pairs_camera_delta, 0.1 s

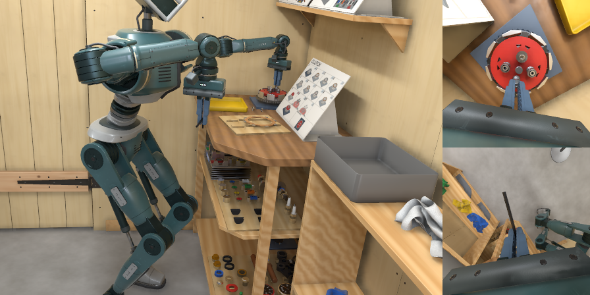R -53 -78 1228, -7 93 35, -98 -13 13, 4. L 283 -325 2180, -7 94 34, -76 -28 59, 8. Base. Camera 1388, 7 -93 -35

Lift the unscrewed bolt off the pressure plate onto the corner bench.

R: position x=+0 y=+0 z=+0 grip=-3 | L: position x=+1 y=+0 z=+1 rotation rx=+2.1 ry=-26.4 rz=-9.9 grip=-8 | base forward=+0 left=+0 turn_left=+0.0
